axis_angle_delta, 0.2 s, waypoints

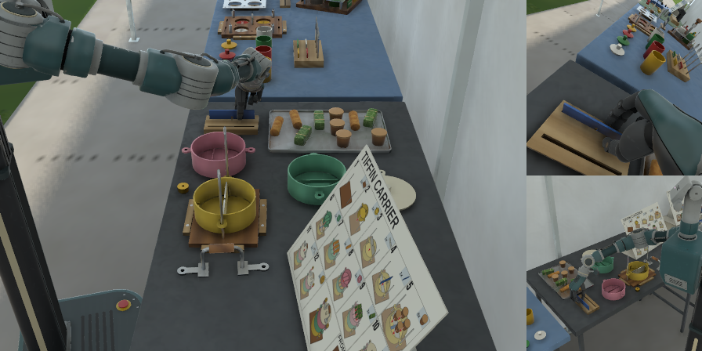R 550 172 38, -16 3 -99, 27 96 -2, 19, tips 15 30 125, 24 64 126, 6 64 126, -10 40 66, -21 39 59. Base. Camera 259 -1294 867, 19 79 -58, 97 -25 -1

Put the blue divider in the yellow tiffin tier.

position: 0.0 0.0 0.0; gripper: 0.8; thumb: 0.0 0.6 0.0; index: -0.1 -0.7 0.0; middle: 0.0 -0.6 0.0; ring: 0.0 0.0 0.0; little: 0.0 0.0 0.0
base: 0.0 0.0 0.0
